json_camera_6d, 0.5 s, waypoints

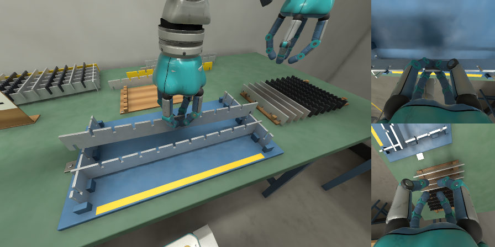R 234 -162 318, 1 72 70, 67 -52 53, 26, tips 0 -20 123, 20 0 123, 0 20 123, -20 0 123. L -16 -7 271, -7 74 67, 46 -57 68, 3, tips 0 8 121, 8 0 122, 0 -8 122, -8 0 122. Base. Head -22 44. Camera 269, 0 -72 -69
{"right": {"position": [0.234, -0.162, 0.318], "rotation": [-0.744, -0.459, 0.485, 0.668, -0.523, 0.530], "gripper": 0.026, "thumb": [0.000, -0.020, 0.123], "index": [0.020, 0.000, 0.123], "middle": [0.000, 0.020, 0.123], "ring": [-0.020, 0.000, 0.123]}, "left": {"position": [-0.016, -0.007, 0.271], "rotation": [-0.885, -0.355, 0.300, 0.460, -0.573, 0.678], "gripper": 0.003, "thumb": [0.000, 0.008, 0.121], "index": [0.008, 0.000, 0.122], "middle": [0.000, -0.008, 0.122], "ring": [-0.008, 0.000, 0.122]}, "base": [0.000, 0.000, 0.000], "head": [-0.391, 0.767]}

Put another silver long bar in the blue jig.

{"right": {"position": [0.234, -0.162, 0.318], "rotation": [-0.744, -0.460, 0.484, 0.668, -0.523, 0.530], "gripper": 0.026, "thumb": [0.000, -0.020, 0.122], "index": [0.020, 0.000, 0.123], "middle": [0.000, 0.020, 0.123], "ring": [-0.020, 0.000, 0.123]}, "left": {"position": [-0.016, -0.002, 0.279], "rotation": [-0.886, -0.355, 0.299, 0.459, -0.574, 0.678], "gripper": 0.000, "thumb": [0.000, -0.007, 0.112], "index": [-0.017, 0.000, 0.104], "middle": [0.001, 0.020, 0.100], "ring": [0.016, 0.000, 0.104]}, "base": [0.000, 0.000, 0.000], "head": [-0.390, 0.767]}
